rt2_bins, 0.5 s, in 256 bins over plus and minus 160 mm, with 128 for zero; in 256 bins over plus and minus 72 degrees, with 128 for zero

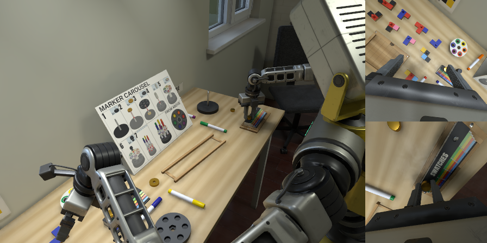R 427 -399 50, 0 0 -100, -70 -72 0, 24. L 491 478 222, 43 25 -87, 50 -87 0, 110. Base. Camera 46 621 732, 51 -66 -56, -80 -60 -3

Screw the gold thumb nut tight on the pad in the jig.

0 128 128 128 128 128 25 214 128 128 128 128 128 128 0 128 128 128
